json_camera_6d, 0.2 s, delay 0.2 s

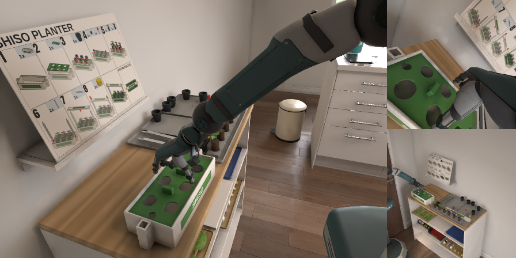R -58 131 726, 8 81 58, -92 -17 36, 72, tips 15 -12 123, 15 105 124, 6 43 75. Base. Camera 1438, -4 -86 -51
{"arm": {"position": [-0.058, 0.131, 0.726], "rotation": [-0.390, 0.559, -0.732, -0.917, -0.167, 0.361], "gripper": 0.072, "thumb": [0.015, -0.012, 0.123], "index": [0.015, 0.105, 0.124], "middle": [0.006, 0.043, 0.075]}, "base": [0.000, 0.000, 0.000]}

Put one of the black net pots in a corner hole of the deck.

{"arm": {"position": [-0.051, 0.121, 0.742], "rotation": [-0.497, 0.494, -0.713, -0.867, -0.249, 0.432], "gripper": 0.072, "thumb": [0.015, -0.012, 0.123], "index": [0.015, 0.105, 0.124], "middle": [0.006, 0.043, 0.075]}, "base": [0.000, 0.000, 0.000]}
